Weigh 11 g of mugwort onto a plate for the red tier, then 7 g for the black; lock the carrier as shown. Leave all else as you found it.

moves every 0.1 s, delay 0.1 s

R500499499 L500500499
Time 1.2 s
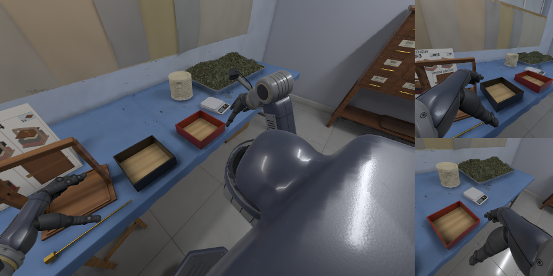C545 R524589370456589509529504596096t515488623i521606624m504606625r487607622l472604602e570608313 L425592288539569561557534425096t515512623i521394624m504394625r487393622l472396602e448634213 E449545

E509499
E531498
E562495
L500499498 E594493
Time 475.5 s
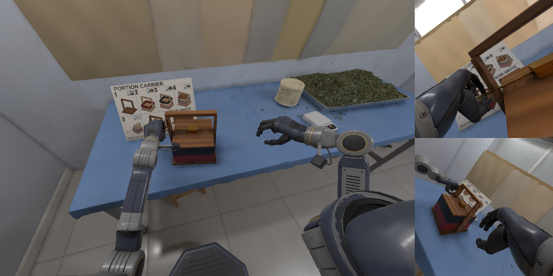C547 R553600343461585536438447558026t515527624i523567625m506567625r490540566l478539560e592622256 L447623376500574567515566427000t518465606i519447608m507455563r489457556l478458551e444633251 E488547

Lt500507501i499490500m500501503r500501502l500501501
Lt499514500i498483500m500501507r501503503l500501504
Lt498514500i498481500m500502507r500502506l500501503
Lt498509501m500500506r500501504l501501505
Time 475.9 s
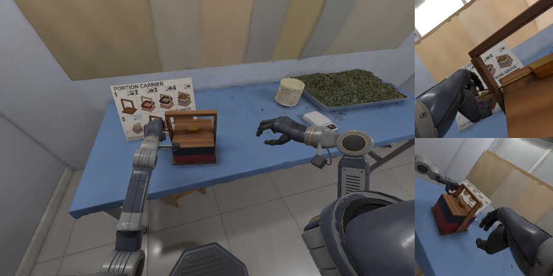C547 R553600343461585536438447558026t515527624i523567625m506567625r490540566l478539560e592622256 L447622376500574567515566427016t517476607i517433608m507457567r490460559l478459554e444633251 E488547

Lt499504500m500500505r500500503l501501504
Lr500500502l501501504
Lt500501499r500500502
Lr500500502
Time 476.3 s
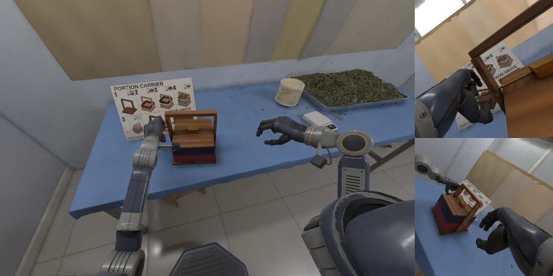C547 R553600343461585536438447558026t515527624i523567625m506567625r490540566l478539560e592622256 L447623376500574567515566427027t516483607i516423608m507457573r490460563l479461559e444633251 E488547

Lr500500502
Lm500500501r500500502
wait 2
L492500498
L483500498
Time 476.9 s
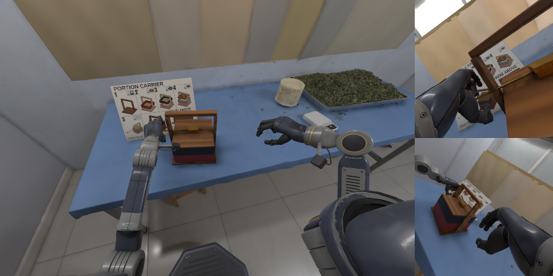C547 R553600343461585536438447558026t515527624i523567625m506567625r490540566l478539560e592622256 L447623376500574567515566427027t516483606i516423608m507457574r490460566l479461559e444633251 E488547

L480499498
L480499498
L481499498
L481499498500501499500
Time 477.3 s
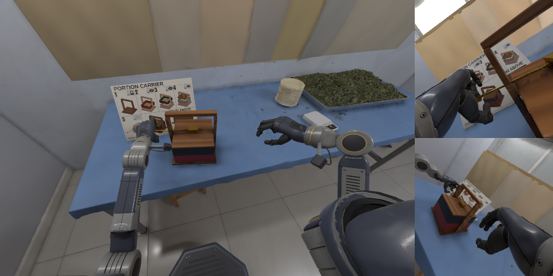C547 R553600343461585536438447558026t515527624i523567625m506567625r490540566l478539560e592622256 L438623376500574567515566427027t516483606i516423608m507457574r490460566l479461559e442633250 E488547

L482499497501505496500
L484499497503509494500
L485498497504511492500e477498496
L487498496504513491500e474496496
